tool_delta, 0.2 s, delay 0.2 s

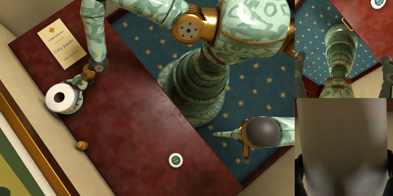R -276 878 193, -71 45 -54, 61 0 -79, 83, tips 0 -47 96, 0 49 96. L 245 691 38, 0 100 0, -99 0 12, 83, tips 0 50 96, 0 -49 97. Camera 957, 1 98 21, 100 -1 0

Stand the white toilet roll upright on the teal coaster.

R511501505500490501488t500513503i500482504 L500500500500500500500
